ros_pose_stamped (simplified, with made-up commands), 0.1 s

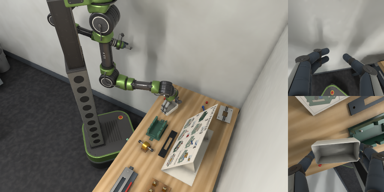R 419 -358 117, 0 0 -100, -91 -42 0, 104, tips 0 -60 146, 12 61 147, -12 61 147. L 297 240 230, 71 41 -57, 50 -87 0, 34, tips 0 26 145, 12 -25 147, -12 -25 147. Base. Camera -48 -1182 1229, 22 64 -74, 95 -31 1
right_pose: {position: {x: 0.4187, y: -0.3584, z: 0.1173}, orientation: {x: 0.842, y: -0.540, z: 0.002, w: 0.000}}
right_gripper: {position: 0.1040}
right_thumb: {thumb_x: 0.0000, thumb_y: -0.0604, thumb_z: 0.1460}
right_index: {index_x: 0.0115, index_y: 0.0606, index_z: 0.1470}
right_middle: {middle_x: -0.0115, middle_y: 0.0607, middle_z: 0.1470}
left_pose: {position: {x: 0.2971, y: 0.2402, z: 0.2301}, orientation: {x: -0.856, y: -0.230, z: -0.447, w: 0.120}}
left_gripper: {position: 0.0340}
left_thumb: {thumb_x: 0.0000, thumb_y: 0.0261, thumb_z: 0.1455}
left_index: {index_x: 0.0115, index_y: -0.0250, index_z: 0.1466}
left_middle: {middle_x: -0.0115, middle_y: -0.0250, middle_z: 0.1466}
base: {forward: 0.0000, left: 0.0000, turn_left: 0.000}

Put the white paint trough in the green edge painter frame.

right_pose: {position: {x: 0.4191, y: -0.3584, z: 0.1173}, orientation: {x: 0.842, y: -0.540, z: 0.002, w: 0.000}}
right_gripper: {position: 0.0890}
right_thumb: {thumb_x: 0.0000, thumb_y: -0.0347, thumb_z: 0.1471}
right_index: {index_x: 0.0115, index_y: 0.0389, index_z: 0.1482}
right_middle: {middle_x: -0.0115, middle_y: 0.0389, middle_z: 0.1482}
left_pose: {position: {x: 0.2974, y: 0.2400, z: 0.2301}, orientation: {x: -0.856, y: -0.230, z: -0.447, w: 0.120}}
left_gripper: {position: 0.0343}
left_thumb: {thumb_x: 0.0000, thumb_y: 0.0264, thumb_z: 0.1455}
left_index: {index_x: 0.0115, index_y: -0.0254, index_z: 0.1466}
left_middle: {middle_x: -0.0115, middle_y: -0.0254, middle_z: 0.1466}
base: {forward: -0.0035, left: 0.0059, turn_left: -0.038}
